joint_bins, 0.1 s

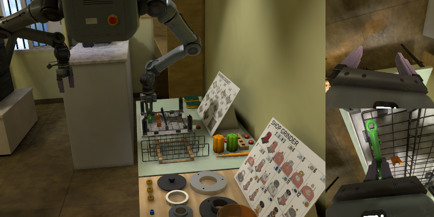R joints 37 37 -92 96 -54 -43 -53, 275 -164 68, 0 0 -100, 12 -99 0, 14. L joints 45 73 -80 131 -71 -31 36, 250 310 251, 0 0 -100, 96 -28 0, 94. Torso joints 616. Base. Camera -1530 -301 742, 94 3 -34, 1 -100 -4

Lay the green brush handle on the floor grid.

128 127 128 126 130 128 127 0 128 128 128 128 128 128 128 255 128 128 128 128
